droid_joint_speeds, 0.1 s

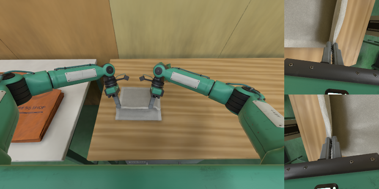R joints 62 24 -79 79 102 -91 -32, 518 -49 864, -55 26 -79, 82 0 -57, 4. L joints 73 33 -97 82 114 -84 -41, 523 134 864, -55 -26 -79, -82 -1 57, 4. Torso joints 692. Base. Head 0 52. Camera 131 0 1475, 61 0 -79, 0 -100 0

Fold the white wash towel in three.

[0.01, -0.30, -0.02, -0.72, 0.14, -0.31, -0.26, 1.00, -0.12, -0.32, 0.04, -0.72, 0.22, -0.40, -0.29, 0.96, 0.000, 0.000, 0.000, 0.00, 0.00, 0.00]
